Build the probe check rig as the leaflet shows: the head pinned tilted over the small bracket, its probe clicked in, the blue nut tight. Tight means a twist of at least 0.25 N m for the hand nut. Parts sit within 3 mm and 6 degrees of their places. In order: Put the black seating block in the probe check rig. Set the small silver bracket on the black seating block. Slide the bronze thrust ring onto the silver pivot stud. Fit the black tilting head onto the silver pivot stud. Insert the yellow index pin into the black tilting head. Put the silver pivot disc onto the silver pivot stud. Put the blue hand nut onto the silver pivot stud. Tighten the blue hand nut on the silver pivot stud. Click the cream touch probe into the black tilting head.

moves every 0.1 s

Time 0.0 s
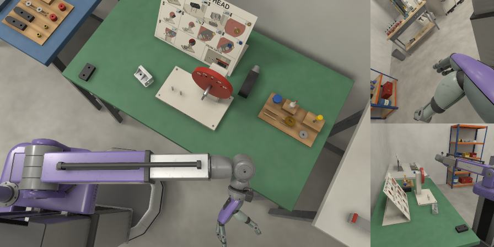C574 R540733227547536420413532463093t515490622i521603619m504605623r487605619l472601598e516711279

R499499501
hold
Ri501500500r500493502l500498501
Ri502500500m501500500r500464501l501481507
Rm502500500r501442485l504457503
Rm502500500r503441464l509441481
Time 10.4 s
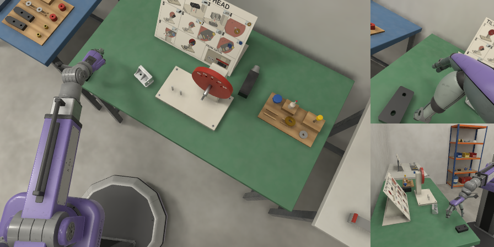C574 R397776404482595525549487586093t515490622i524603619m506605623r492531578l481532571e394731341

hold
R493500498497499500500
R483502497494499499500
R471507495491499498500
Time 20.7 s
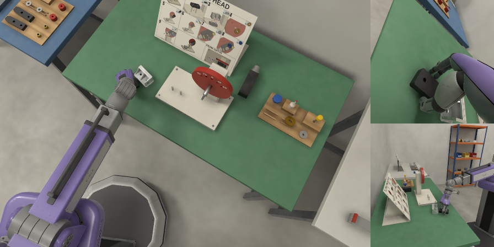C574 R433794384517598509452500587053t515515622i524586623m506581623r491531578l482532569e431740334

Rt500499500i500498500m500501500
Ri500497500
Rt500503500m500498500
Rt500504500i500497500m500495500
Rt500504500i500497500m500495500
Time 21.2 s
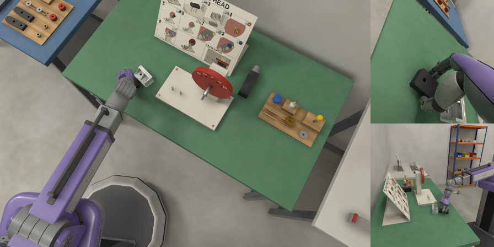C574 R433794384517598509452500587051t515515622i524583623m506579623r491532578l482532570e431740334

Rm500495500
Ri500497500m500495500
Rt500501500m500495500
Rt500502500i500498500m500495500
Rt500503500i500498500m500500499
Rt500498500i500498500m500501500
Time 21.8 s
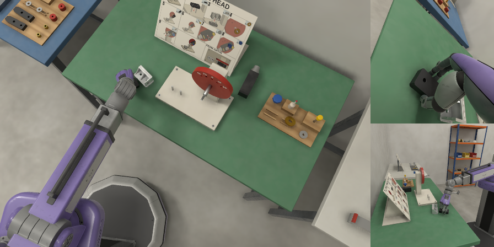C574 R433794384517598509451500587044t515517622i524578623m506575623r491532578l482532570e431739334

Ri500498500
Ri500496500
Ri500493500
Ri500493500
Rt500504499i500496499m500498499
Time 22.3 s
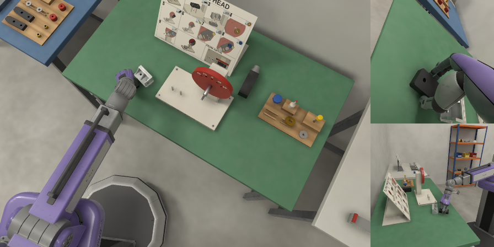C574 R433794384517598509452500587044t515515622i524574623m506575623r491532578l482532570e431740334

Rt501521495i499488498m500489497r500499497l501500498
Rt503536488i498481496m499481494r500499496l502499496
Rt505543482i497475494m499478492r500499496
Ri497476493r500499496l502499496
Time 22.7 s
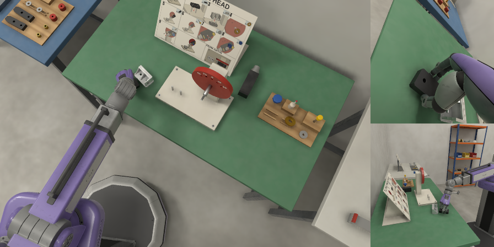C574 R433794384517598509451500587038t515519622i523571623m506572622r491531575l483531567e431740334

Rt505544481i497474492m499478491r500499496l501499496
Rr500499496l501499496
Ri498474493r500499496l501500496
Rr500499496l501500497
Rr500499496l501500498
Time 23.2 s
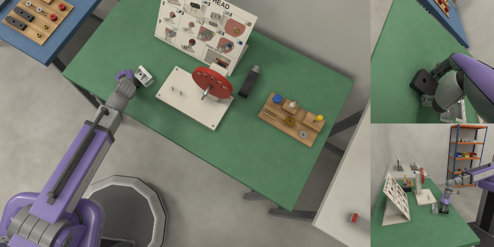C574 R433794384517598509452500587037t515519622i524571623m505571622r492529569l484530560e431739334

R501497499r500499496l500500498
R500494499
R505484498500504500500r500500496l500501499
R513470496501512500500
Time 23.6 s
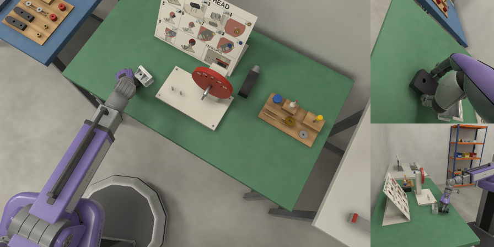C574 R434791383517598508454500589037t515519622i524571623m506571622r492528566l483530557e431738333

R524462493501518500500
R531460492502521500500r500500497l501500500
R536464493503521500500
R541467494503522499500
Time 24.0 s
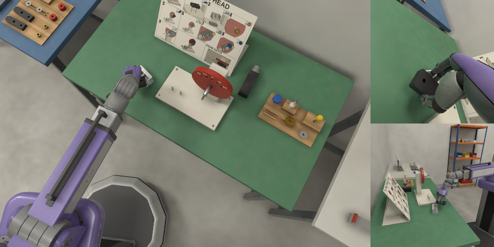C574 R446777381519598507479497598037t515519622i524571623m506571622r492528565l483531556e434727329

R546471494503522499500
R550474494502522499500
R551480494501521500500
R551485494500522500500
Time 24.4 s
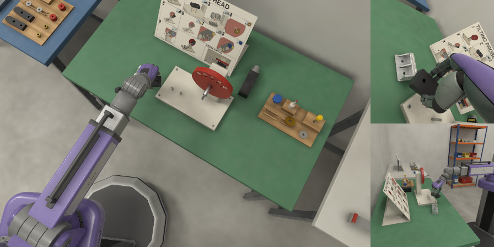C574 R462769379520598504504495600037t515519622i524571623m506571622r492528565l483531556e442721327

R550492493498522500500
R546498494497522500500
R541504495497522500500
R535510496497522500500
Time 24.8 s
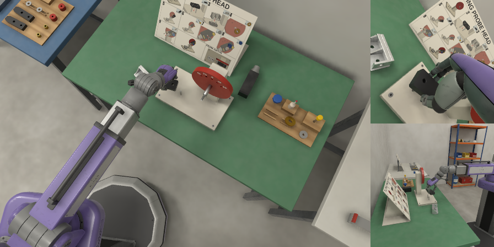C574 R481769376518598495536499593037t515519622i524571623m506571622r492528565l483531556e451719329

R528514496498519500500
R519517497499515500500
R510515498499510500500
hold
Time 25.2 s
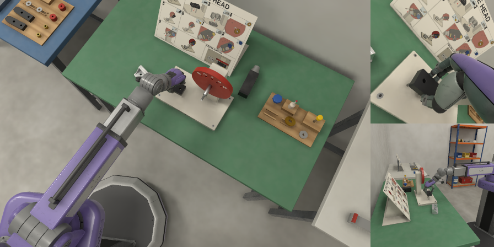C574 R488775375516598490551500586037t515519622i524571623m506571622r492528565l483531556e454724333

hold
hold
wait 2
R500500499
R500502500
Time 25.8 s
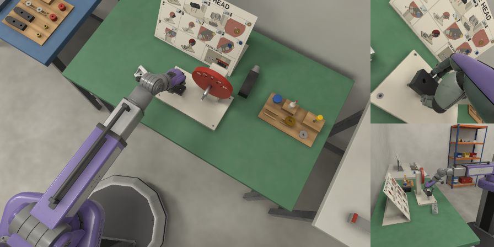C574 R488776375516598489552501585037t515519622i524571623m506571622r492528565l483531556e454725333

R501503500
R501504501500501500500
R500504500
R500504500
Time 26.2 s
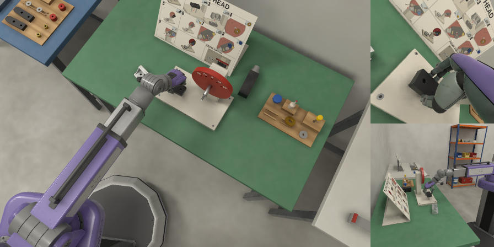C574 R488778375516598489553501585037t515519622i524571623m506571622r492528565l483531556e455727334

R500503499
R500504499
R499504499
R499505499
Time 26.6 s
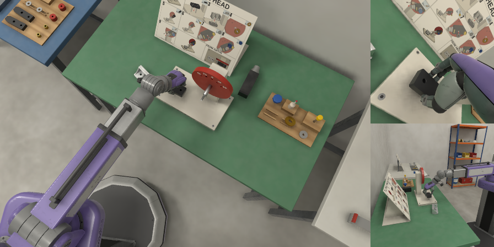C574 R488780375516598489553501585037t515519622i524571623m506571622r492528565l483531556e455729334

R500504499
R500504499
R500504500
R499504499
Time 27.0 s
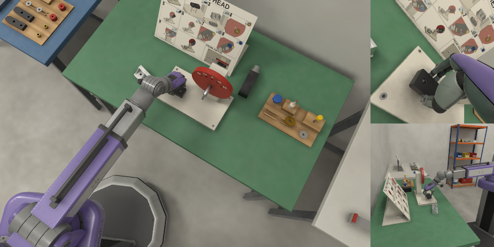C574 R488783375516598489553501585037t515519622i524571623m506571622r492528565l483531556e455731334

R499504499
R500504499
R500504500
R500504499
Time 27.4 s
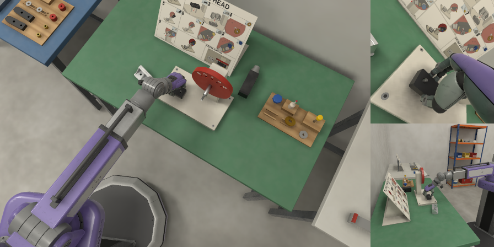C574 R488785375516598489553501585037t515519622i524571623m506571622r492528565l483531556e455733334

R499504499
R500504499
R500504499
R500504499
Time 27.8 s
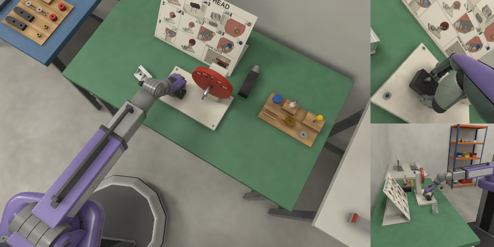C574 R488788375516598489553501585037t515519622i524571623m506571622r492528565l483531556e455735334

R499504499
hold
hold
R500498499
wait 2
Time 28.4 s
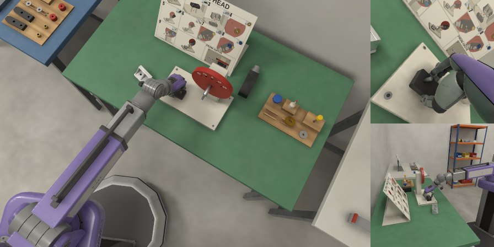C574 R488789375516598489553501585038t515518622i524571623m505571622r492528565l483531556e455735334

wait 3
R499499499t502524493i498487497m500489496r500500499
R499498498t500499500i500499500m500499500r500500501l501500500
Ri500501500m500501500r499500500l499500500
R499498498r500500499l499500500
R499499498t500500499i500500499m500500499r500500499l500500501
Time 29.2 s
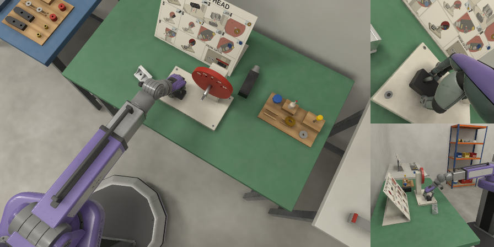C574 R488788375516598489553501585042t515517622i524574623m506574623r492528565l482530556e454735334

R499498498t500499500i500500499m500500499l501500500
R499492498t500496500i500504500m500504500r500500501l501500501
R499485499t500495500i500508500m500508500r500501505l501499505
R498475499t500494500i499511500m500513500r500501506l500501509
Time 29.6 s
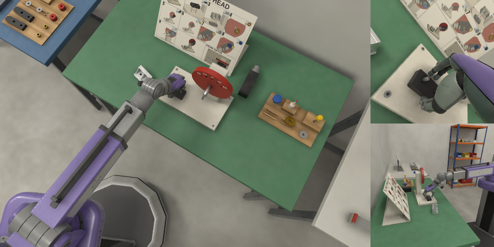C574 R487785375516598489553501585053t515513622i524580623m506581623r492529568l483530559e454733333

R498472500t500494500i500510500m500511500l499501506
R499479500t500492500i500508500m501510500r499501503l499502508
R500490500i500505499r499501503
Rm500502500r499501503l500501506
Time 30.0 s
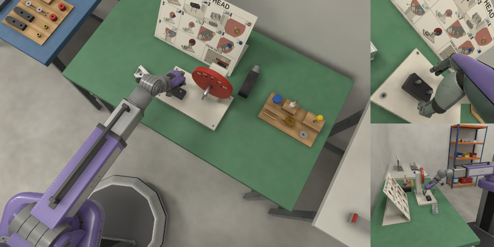C574 R487778375516598489553501585072t515505622i524590623m506592623r492530574l482531567e454727333

Rm500499500r500501503
Rr500501503
R500496500501502500500t500496500i500504499m500503500
R499491500503506501500t500493500i500507498m500507500
R498487502506511501500t500490500i500509498m500510500
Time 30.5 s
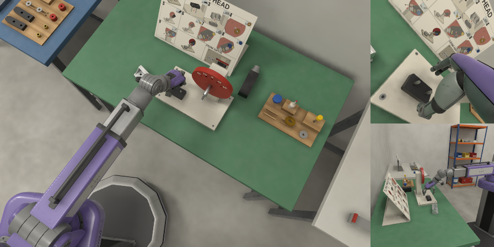C574 R487777375515598490556500583079t515500622i524595622m506595623r491532578l482532570e453726333

R496486503508515502500t500490500i500509497m500510500
R494487505509518501500t500493500
R492487505509519501500
R490488507509520501500
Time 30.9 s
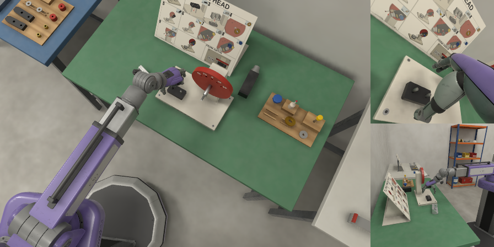C574 R485772377512599498572493569093t515490622i524603619m506604623r491532578l482532570e449724334

R488488508509520501500
R487489510509520501500
R485490511509520501500
R483491512508521501500
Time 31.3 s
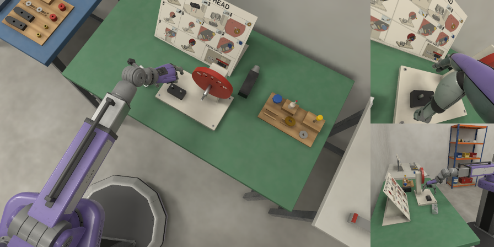C574 R480768381511599507588487546093t515490622i524604619m506605623r491532578l482532570e441722339

R482493512507521501500
R481494512506521501500
R480496512506521502500
R480498511506521503500
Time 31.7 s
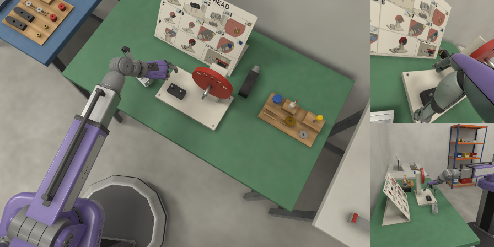C574 R473766386512598512597485519093t515490622i524604619m506605623r491532578l482532570e432721347

R480500511505521503500
R481502509505521503500
R481503509505521503500
R482504507504521503500
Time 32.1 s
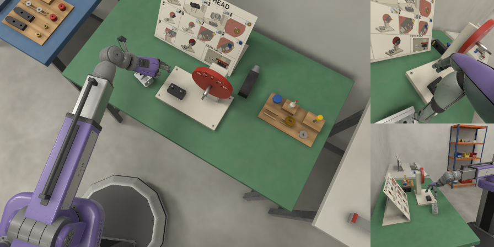C574 R466767390513598516599489490093t515490622i524604619m506605623r491532578l482532570e424721357

R482505507504521503500
R482507506504521503500
R482508505504521503500
R483509504504521502500
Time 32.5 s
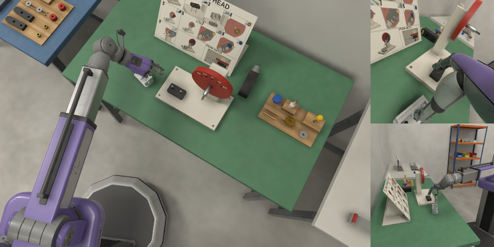C574 R459769393514597518592494462093t515490622i524604619m506605623r491532578l482532570e419723366

R484510504504521502500
R484511503504521502500
R485513503504522502500
R487514502503519501500
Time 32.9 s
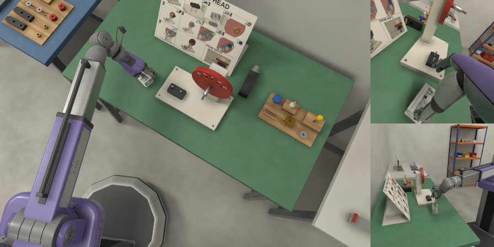C574 R453774395518596519578498437093t515490622i524604619m506605623r491532578l482532570e415726375

R490515501503515500500
R494512500502510500500
hold
hold
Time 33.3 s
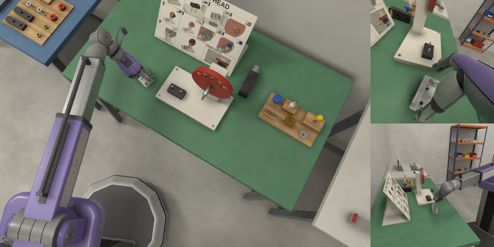C574 R450779395521596519567500426093t515490622i524604619m506605623r491532578l482532570e414730379

hold
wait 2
R502509499500500501500
R503519499
R503525499
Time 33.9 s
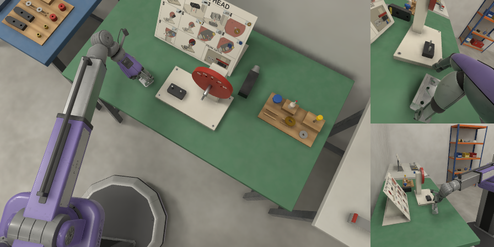C574 R450782395520596519567500426093t515490622i524604619m506605623r491532578l482532570e414733379

R502524500
R501520500
R501515500
R500507499
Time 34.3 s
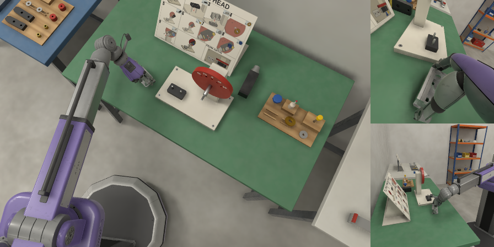C574 R451790396520596519567500426093t515490622i524604619m506605623r491532578l482532570e415740379

hold
hold
hold
Rt500502500i500498500m500498500
Rt500505500i500496501m500494500
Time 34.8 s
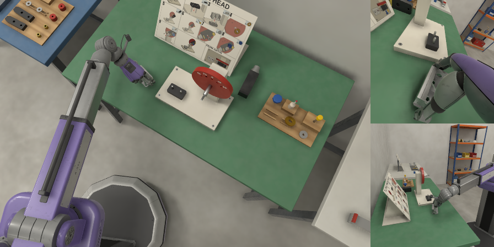C574 R451791395520596519568501426093t515490622i524604619m506605623r491532578l482532570e415740379

Rt500505500i500496501
Rt500505500m500494500
Rt500505500i500496501m500494500
Rt500505500m500494500
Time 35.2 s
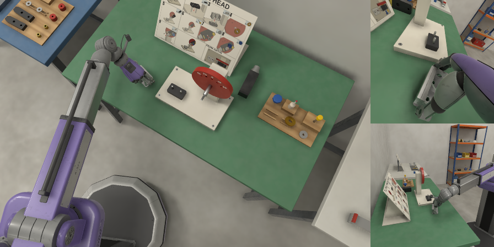C574 R451791395520596519568501426085t515498622i524599620m506596623r491532578l482532570e415740379

Rt500505500i500497501m500495500
Rt499500500m500495500
Rt500516500i499479502m500492500r500499498l501500499
Rt502534497i499470502m500483499r500499496l501500497
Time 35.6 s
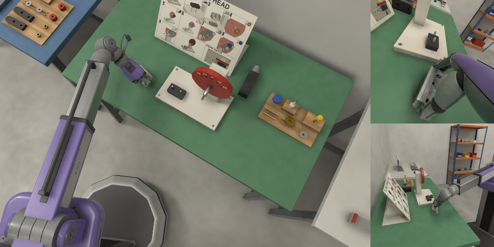C574 R451791395520596519568501426079t515499622i524595621m506592623r491531578l482532570e415740379

Rt504550491i498467500m500477497l502499496
Rt504551490i498471499r500499496l502499496
R500500500499500500500i498473499m499480497r500499496l502500496
Rt504550490m499481497r500499496l501499496
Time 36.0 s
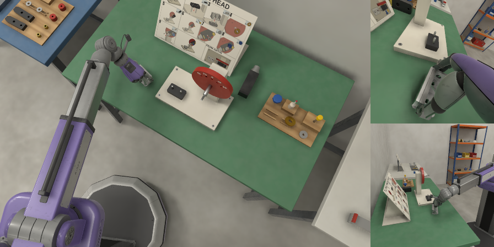C574 R451791395520596519568501426076t515499623i524590622m507589623r492530573l483531564e415740379

Rr500499496l501499496
R501500499m499480497r500499496l501499496
Rr500499496
Rr500499496
R501499499r500499496l500501499
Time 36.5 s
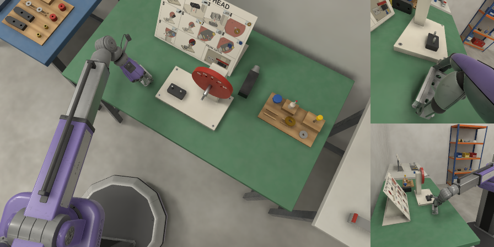C574 R451791395519596519568501426076t515499623i524590622m506589623r492528568l484530559e415740379

R501496499
R509486497500499500500
R523471492500497500500r500500497l500501499
R537462485500495501500
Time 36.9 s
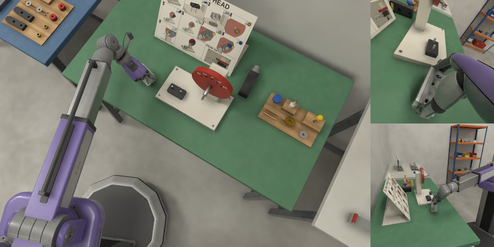C574 R456784394519596519569501428076t515499623i524590622m506589623r492528565l483531557e418736378

R544460480501494501500
R548464477501493500500
R549468475501493499500
R550475472501491498500
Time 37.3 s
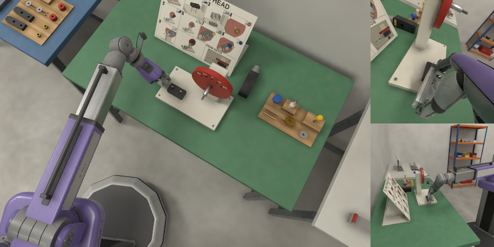C574 R473771385516596521576502435076t515499623i524590622m506589623r492528565l483531556e432724368

R550485470501489499500r500501498
R545497472501489500500
R533508479500490501500
R520512487500493501500
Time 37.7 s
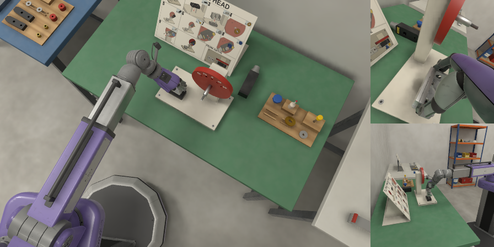C574 R488770377513596524583503445076t515499623i524590622m506589623r492529564l483531556e445722354

hold
hold
R500499499
R500499499
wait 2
R500500499
